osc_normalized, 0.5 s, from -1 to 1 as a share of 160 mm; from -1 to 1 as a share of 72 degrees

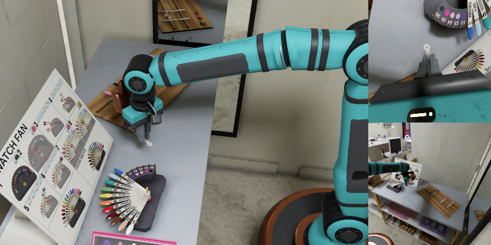R 676 -188 859, 0 -1 -100, 81 58 0, 8. Camera 697 738 1729, -11 -74 -66, -99 12 3

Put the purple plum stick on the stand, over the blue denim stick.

[0.068, 0.668, -0.016, -0.004, 0.000, -0.032, 1.00]
